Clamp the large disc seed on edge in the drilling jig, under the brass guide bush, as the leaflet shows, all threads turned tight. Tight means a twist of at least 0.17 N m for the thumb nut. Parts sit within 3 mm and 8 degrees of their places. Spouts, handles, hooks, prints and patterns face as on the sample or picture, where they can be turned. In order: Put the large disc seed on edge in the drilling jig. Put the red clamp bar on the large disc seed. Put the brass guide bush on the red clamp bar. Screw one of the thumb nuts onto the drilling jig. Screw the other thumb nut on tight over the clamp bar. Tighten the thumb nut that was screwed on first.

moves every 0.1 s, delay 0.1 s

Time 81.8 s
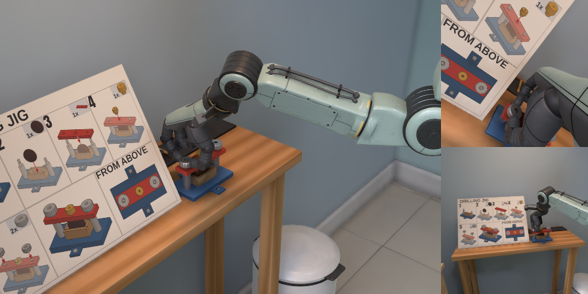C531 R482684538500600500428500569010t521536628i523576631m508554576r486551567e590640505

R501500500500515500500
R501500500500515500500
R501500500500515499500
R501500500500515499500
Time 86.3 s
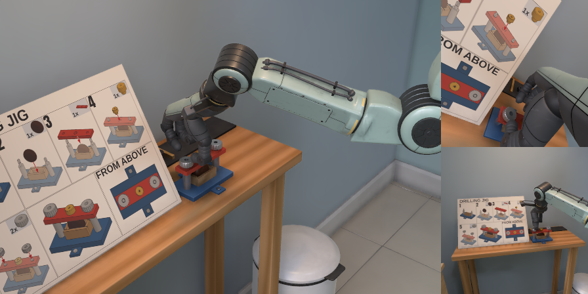C531 R482679538501600500433500574023t522527629i523586630m508553590r486549580e587639504

R500502500500484500500
R500502500500485501500
R500504500500486501500
R500509500499491500500
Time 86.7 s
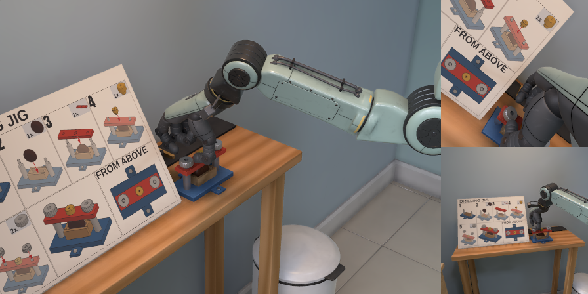C531 R482681538500600501416500554023t522527629i523586630m508553590r486549580e592641506

R500512500
R500508501500499500500
R500503500
hold
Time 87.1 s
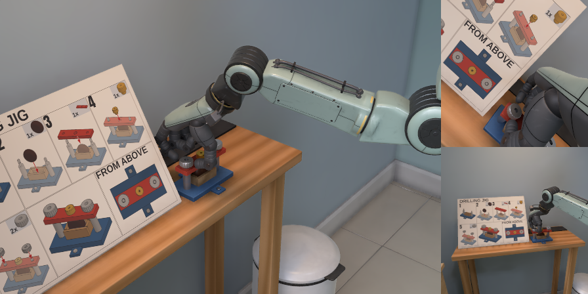C531 R481684538501600500414500551023t522527629i523586630m508553590r486549580e592641507

hold
Rt501501500i500499500
Rt500504500i500496500
Rt500505500i500495500
Ri500495500
Ri500495500
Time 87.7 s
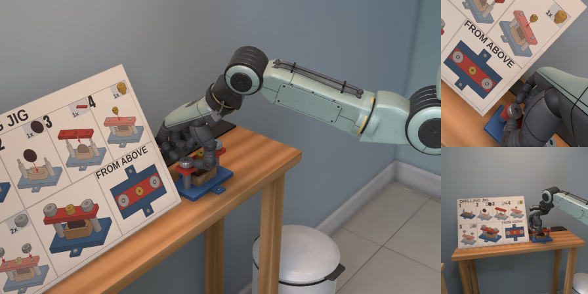C531 R481684538500600500414500551018t522530629i523583630m508553590r486549580e592641506

Rt500501500i500495500
Rt500502500i500495500
Rt500503500i500501500
Rt500504500i500501500
